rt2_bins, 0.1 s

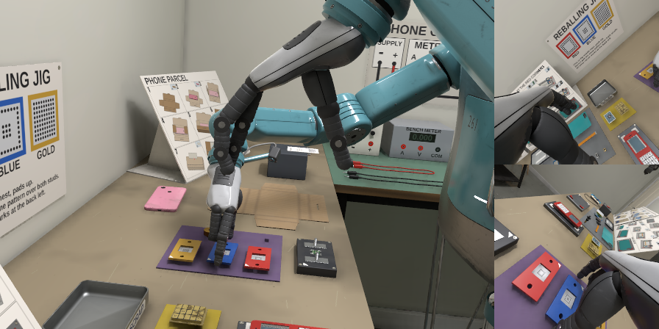R 548 4 27, 0 0 -100, 11 99 0, 61, tips 15 -5 125, 15 98 125, 7 44 74. L 476 282 260, -8 0 -100, -100 0 8, 96, tips 15 12 123, 21 -106 124, 4 -106 125. Base. Camera 511 730 374, 1 -96 -26, -100 -3 7

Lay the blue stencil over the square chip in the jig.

0 128 128 127 128 128 128 95 128 128 128 128 128 128 128 128 128 128 128 128 128 128 128 0 128 128 128 128 128 128 128 128 128 128 128 128
